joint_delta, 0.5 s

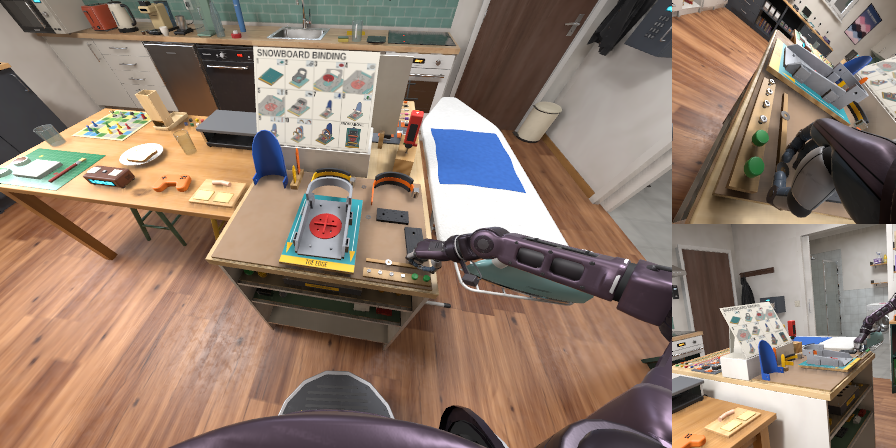R joints 72 67 -102 102 102 -31 -41, 438 -223 14, 0 0 -100, 48 88 0, 5, tips 15 26 90, 15 52 91, 5 36 62, -8 34 56, -18 33 50. Torso joints 719. Base. Head 2 51. Camera 127 -1 576, 63 2 -77, 3 -100 0

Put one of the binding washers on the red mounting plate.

R500500500500500500500495t501508496i501491496m500500497r500500497l501500498 B500500500 E499500
